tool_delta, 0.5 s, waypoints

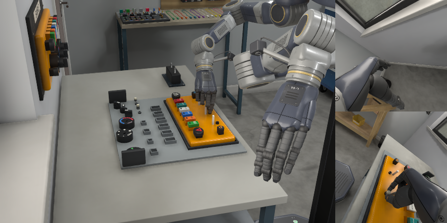R 147 622 1269, 1 100 -3, 4 -3 -100, 1, tips 15 34 124, 16 56 125, 7 45 67, -10 41 59, -21 40 54. L 191 391 599, 0 100 0, 58 0 82, 96, tips 15 12 123, 21 -106 124, 4 -106 125, -13 -107 122, -28 -104 102. Base. Camera 673, 0 45 90, 100 1 0

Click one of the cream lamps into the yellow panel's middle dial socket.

R500499502500500500499t501506498i501494498m500500500r500500500l500501500 L500500500 B500500500
